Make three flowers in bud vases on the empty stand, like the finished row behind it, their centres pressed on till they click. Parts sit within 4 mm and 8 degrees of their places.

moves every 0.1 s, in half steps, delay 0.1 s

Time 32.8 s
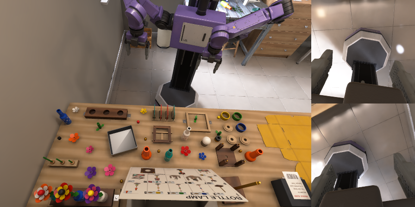C554 R482632425500600500403500526094e468584508 L582650422500600500403500526094e658575452

hold
B502500497
B506500489
B512500477
R496502499 B519499465
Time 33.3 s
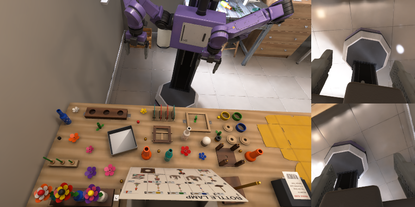C554 R481632426500600500404500527094e467584508 L581650422500600500404500527094e657575450

B526499454
B531499445
R497502500 L496500499 B536498438
L497500500 B540497429
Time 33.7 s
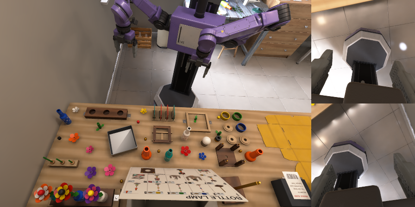C554 R463632430500600500408500540094e463584513 L562650412500600500408500540094e644575433

B543497423
R496502501 B545497420
B547496417
B548496415
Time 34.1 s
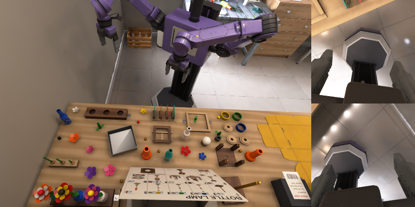C554 R439632443500600500419500559094e456584523 L531650403500600500419500559094e617575407

L499500501 B547496417
B545496421
B543497423
B540497430
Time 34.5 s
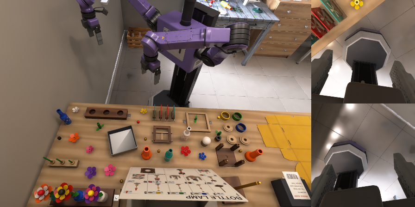C554 R415632462500600500436500577094e452584536 L495650402500600500436500577094e580575385

B537497437
B532498444
B526498455
R503498500 B520499465
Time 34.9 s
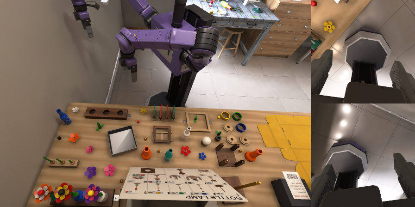C554 R401633479500600500450500587094e450584547 L469650406500600500450500587094e547575374

L506498500 B514499475
R504496499 B507499487
R503498494 L506498497 B502499498
B501499507
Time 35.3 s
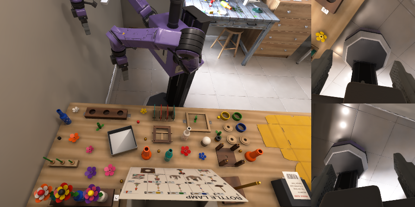C554 R397632485500600500455500589094e450584550 L461650408500600500455500589094e534575371

R503498497 B502499517
B503499527
R497502497 L497502497 B504499537
L500502497 B505499545
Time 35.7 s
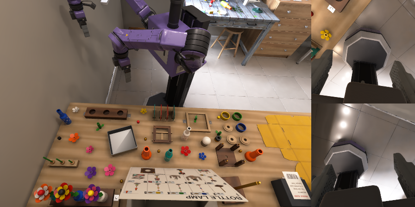C554 R396632477500600500451500587094e446584546 L465650404500600500450500587094e538575370

B506500553
L503500497 B506500561
B507500568
R500500497 B508500574
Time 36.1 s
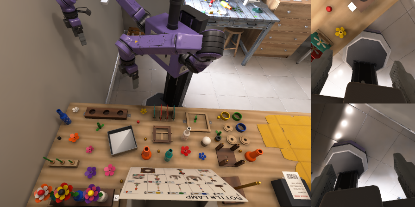C554 R396632453500600500438500578094e436584530 L475650391500600500438500578094e551575370

B509500579
B510500584
B510500587
R501498499 B510500590
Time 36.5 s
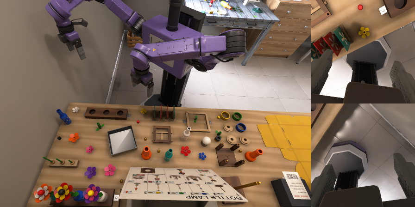C554 R402632420500600500422500563094e424584505 L492650377500600500422500563094e571575372

B510500592
R503498500 B511500592
B511500591
B510500589
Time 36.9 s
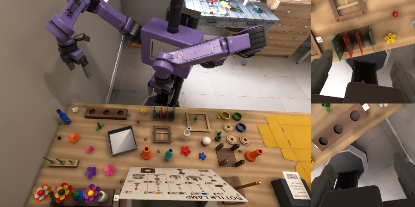C554 R417632385500600500409500542094e418584473 L515650365500600500409500542094e593575380

B509500587
B509500583
B509500577
B509500571
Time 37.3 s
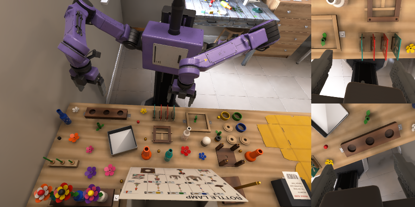C554 R436632359500600500403500523094e419584441 L536650360500600500403500522094e611575393

R499500501 B508500565
B507500558
B506499549
R497498503 B505499540
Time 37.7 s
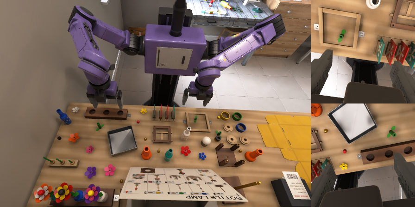C554 R459632339500600500400500503094e425584418 L557650360500600500400500503094e623575405

B504499531
L497500500 B503499522
B502499511
R497500503 L497500500
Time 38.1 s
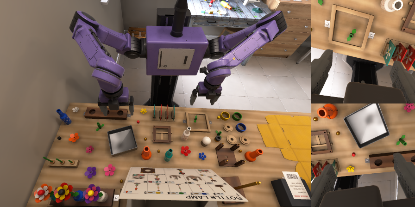C554 R469632332500600500400500495094e430584407 L565650361500600500400500494094e628575412

hold
hold
hold
L500500500
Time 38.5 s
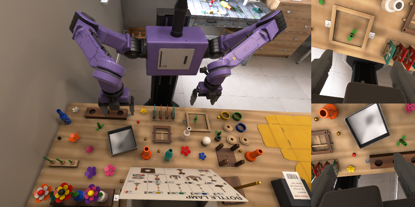C554 R469632332500600500400500494094e430584406 L565650361500600500400500494094e628575413

hold
hold
R518512493 L492510486500506500500 B500500500
R543524484500500500460 L482522470500514500460
R573542471500500500460 L470538446500522500460
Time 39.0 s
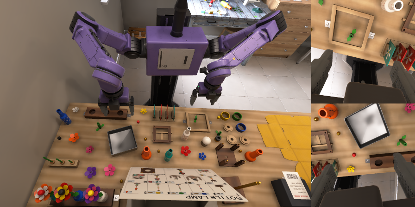C554 R469632332500600500400500495094e430584406 L565650360500600500400500494094e628575412

R598556460500500500460 L460552427500530500460
R612566455500500500486e570506432 L453560417500536500500
R621570455e577514428 L449562413500538500500
R622572454 L453556423499534501460
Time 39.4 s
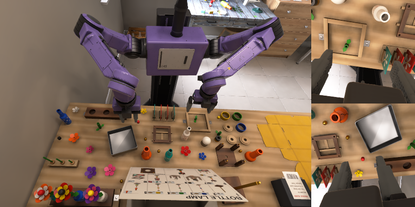C554 R481639327499600500400500495040e438583399 L560656351500600501400500508092e621579403

R625572454 L460546436499528501479
R625572454 L474530459
R628570454 L486516477
R627570455e604548438
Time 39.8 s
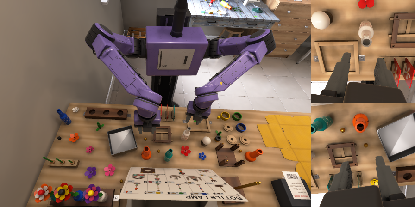C554 R499650320499600501400499495040e451586388 L553664341500600501403500524040e614586393

R624570455
R609562461
R590552466
R560534478
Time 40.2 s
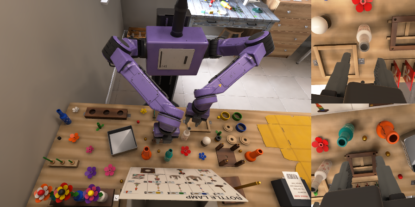C554 R516659314499600501400499494040e467594379 L552665339500600500403500525040e613587392

hold
hold
hold
hold
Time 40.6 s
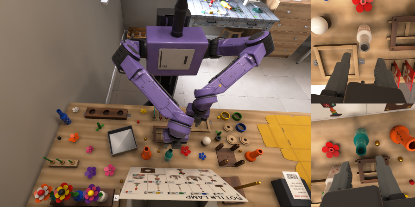C554 R525665310499600500400499494040e475598376 L553665339500600500403500525040e613587392

hold
R502516493 L499516493e500514489
R502534487 L496532487
R502554484 L496552484
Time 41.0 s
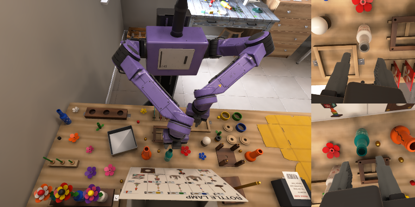C554 R525666310500600500400500495040e475598376 L552666339500600500403500525040e613587392

R502566484 L497564486
R502572490 L499570490
R501570496 L499570496
R500558500 L499556499
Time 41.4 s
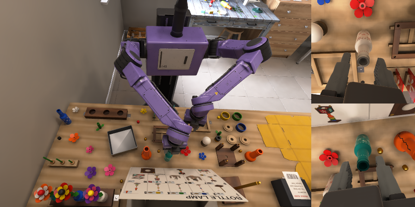C554 R526675308500600500400500495040e476602374 L552675337500600500403500525040e612591389

R500540500e494520491 L500540500e500520489
L500522500
R500510500
hold
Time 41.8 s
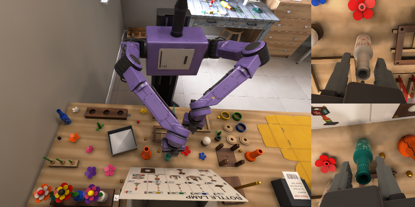C554 R525682308500600500400500495040e476606372 L552681337500600500403500525040e611594387

R501502501500500500476 L500500500500502500476
R500500500
hold
L500498500500500500500
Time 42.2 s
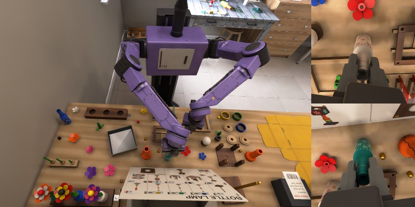C554 R526682308500600500400500495021e476606372 L552682337500600500403500526021e612595386

R500496500
R500484500500500500494 L500484500500500500494
R500470503500498500500 L500470506500498500500
R501456521500488500500 L495452527500494500500
R504450541500478500500 L492442555500490500500
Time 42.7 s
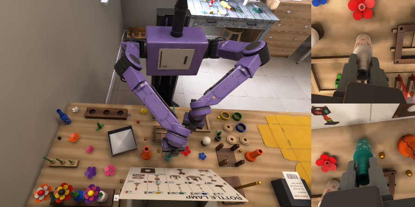C554 R526680308500600500400500494021e476606373 L552679337500600500403500525021e612594387

R505446562500466500500 L487434582500486500500e518442547
R506446575500458500500 L484428602500482500500e519436557
R507450579500454500500 L486428612500478500500e520434564
R507456582500452500500 L484430619501478499500e516434568
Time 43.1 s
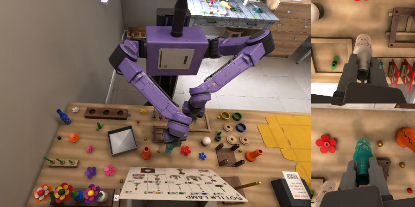C554 R526672316500600500403500477021e472598376 L550669348500600500402500518021e614586393

R507466582501452499500 L484436621501476499500e513438571
R507476582501450499500 L481446627501476499500e509442572
R507484582501450501500 L480458631501474499500e505446574
R506488581501452501500 L481470633501474501500e503452572
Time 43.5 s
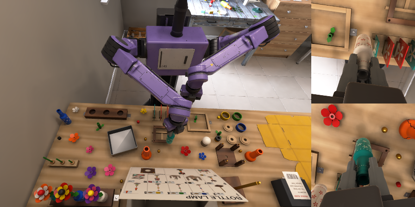C554 R528667328500600500411500454021e465592380 L548660367500600499400500506021e616576403

R506492572501458501500 L484482619501476501500e500460564
R505494559500466500500 L487490599501482501500e499470551
R504496538500478500500 L493496565501488499500e498482533
R503498520 L495498535e497490517
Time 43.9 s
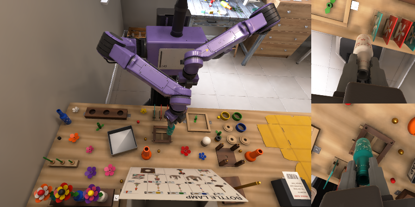C554 R529666339500600500424500436021e460589382 L545657384500600499400500494021e616570414

hold
hold
hold
hold
B501500496
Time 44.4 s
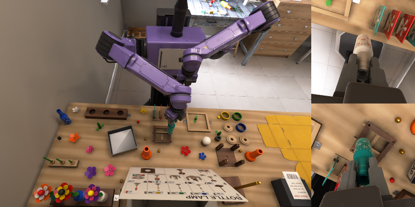C554 R529666341500600500426500433021e459589383 L545657387500600500400500493021e616568416

B503500488
B506500477
R497500500 B509500468
B512500459
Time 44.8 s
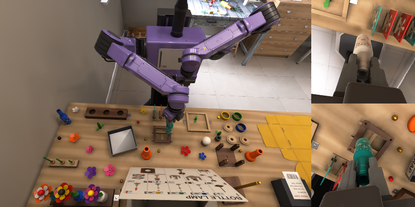C554 R525665340500600500424500435021e457589384 L543657386500600500400500496021e615568412

R497500500 B514499451
R497500500 B516499443
L497500500 B518499437
B520499432
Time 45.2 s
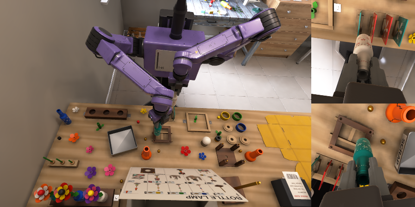C554 R509666337500600500416500446021e447589390 L532657379500600500400500509021e607568396

B522499425
B523498420
B523498416
B524498415
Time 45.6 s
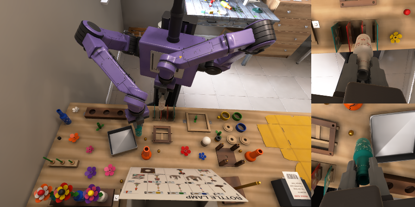C554 R486666336500600500407500462021e433589401 L517657373500600500404500527021e591568373

R499498501 B524498414
B525498413
B524498413
B524498415
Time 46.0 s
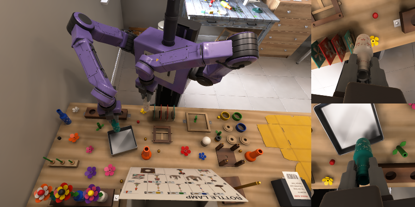C554 R456666341500600500401500486021e421589417 L495657370500600500413500549021e567568352

B523498418
B522498422
B521498427
B519498433
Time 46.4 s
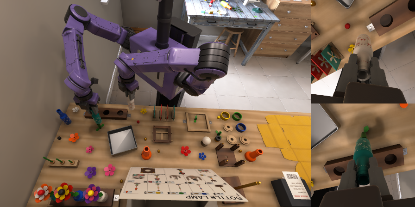C554 R426666355500600500401500512021e413589435 L472657373500600500429500571021e540568338

B517499440
B515499447
B513499454
B510499462
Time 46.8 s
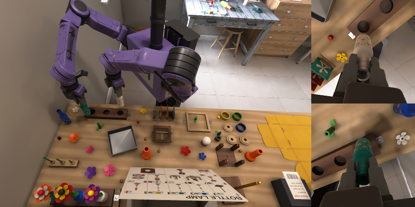C554 R409666368500600500404500529021e410589449 L457657378500600500443501582021e518568331

R501500499 B507499472
L503498500 B505499481
R504498499 B502499490
R503498497 L503498497
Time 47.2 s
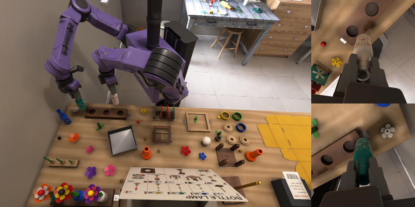C554 R401666376500600500407500538021e409589456 L450657381500600500450501586021e507568330

hold
hold
R500500500 L500500500
hold
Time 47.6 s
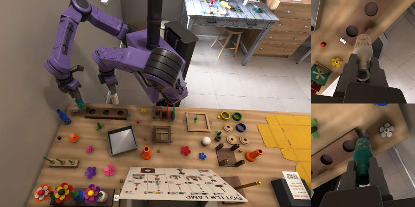C554 R402665376500600500407500538021e409589457 L450657381500600500450500587021e507568330

hold
hold
L503524500 B500500500
L504548499
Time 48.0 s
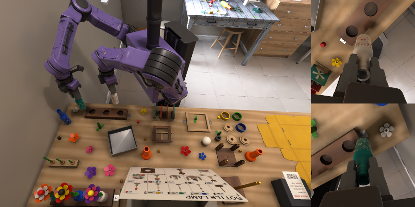C554 R401666376500600500408500538021e409589457 L450657381500600500450500587021e507568330

L507570499500498500500
L507574499
L506556500e476508501
hold
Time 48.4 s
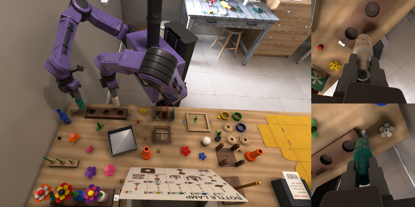C554 R401666376500600500408500538021e409589457 L451665381500600500450500586021e503569331

hold
hold
hold
hold
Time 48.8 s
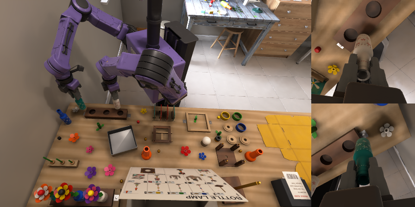C554 R402666376500600500408500538021e410589457 L451669381500600500449500586021e501570331

L509504486
L517506472
L526510458
L526510455
L520514466
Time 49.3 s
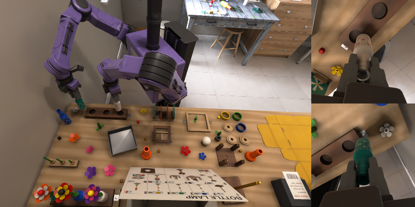C554 R401666376500600500408500538021e409589457 L453670377500600500449500586021e504570328

L512516480500500500500
L506516492
L503516497
L501516499
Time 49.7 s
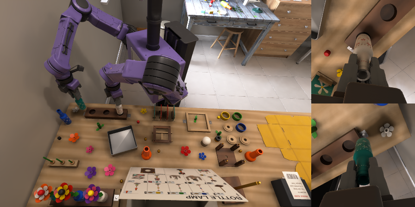C554 R401666376500600500408500538021e409589457 L455673374500600500449500586021e506571326

L500518500
L500524500e482506498
L500532500
L500532500
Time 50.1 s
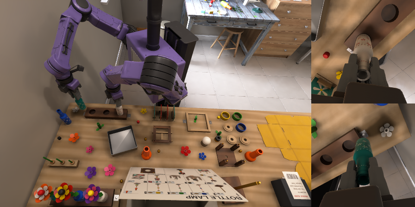C554 R402665376500600500408500538021e410589457 L455676374500600500450500586021e504571326

L500526500500500500513
hold
L501506501
hold
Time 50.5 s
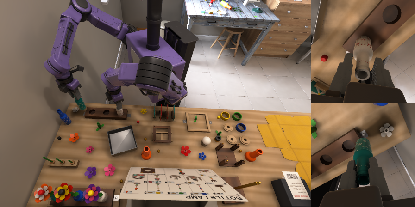C554 R401666376500600500408500538021e409589457 L455679374500600500449500586034e501572327

R503500500 L501500501
R511506503500492500500 L500488500
R521514507500486500500 L500474500
R531522512500478500500 L500456500
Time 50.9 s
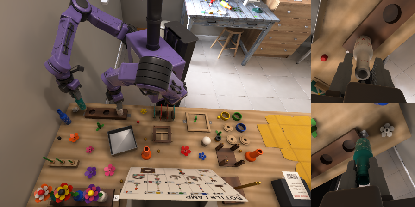C554 R402666376500600500407500537021e409589457 L455679374500600500449500586034e501572327

R534524512500478500500 L497444497
R527518510500482500500 L481438477e537502475
L461442451500500500491e529512466
L436462423e512524458
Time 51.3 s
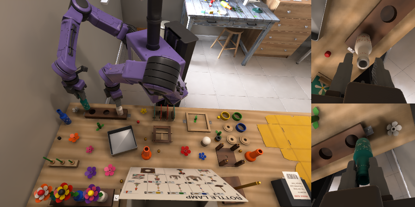C554 R407669378500600500404500527021e409589458 L454671372500600500449500586034e506571325

L421484401e495532457
L410504390e479538459
L407514384e469542463
L406518383e464544466
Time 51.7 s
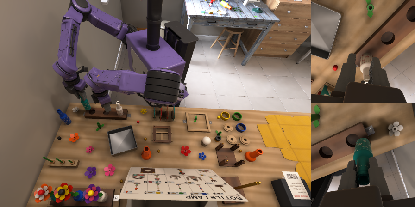C554 R407670378500600500403500525021e409590458 L443668359500600501450499586025e507575319

L404520381e459546470
L404520381e455548474
L404520381e454550478
L404520381e449552482
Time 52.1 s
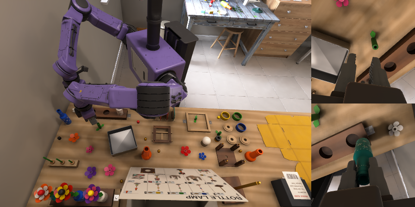C554 R407670378500600500403500525021e409590458 L428670341500600501450500586025e501582314

L404522381e445554486
L403522383e439558492
L404522384e434562498
L404520384e431568503
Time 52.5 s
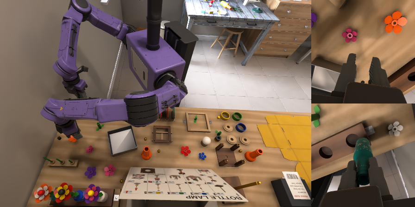C554 R407670378500600500403500525021e409590458 L414674323500600501449500586025e493590311

L406520385e426574510
L415518398e429574516
L431514417
L454510447
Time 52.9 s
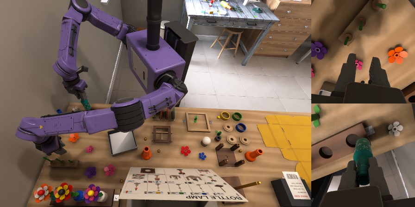C554 R407670378500600500403500525021e409590458 L400676306501600501449500586025e482601312

hold
hold
hold
hold
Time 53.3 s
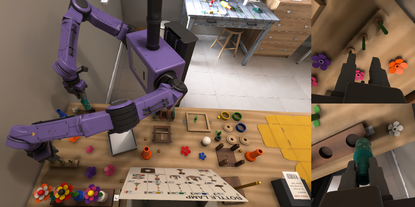C554 R407670378500600500403500525021e409590458 L396677301500600500449500586025e477606314

hold
R521508488
R541514477 L497500500
R543520475 L494508497
R530520482 L490518493
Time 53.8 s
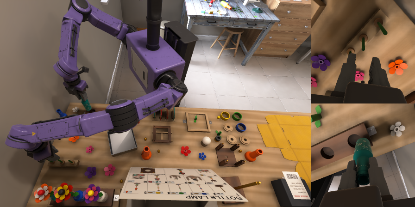C554 R409670377500600500403500525021e409589457 L396677301500600500450500586025e477606314

R514518492e496510490 L489530491
R504516499 L489538491
R501516501 L492544494
R500518500 L496546496
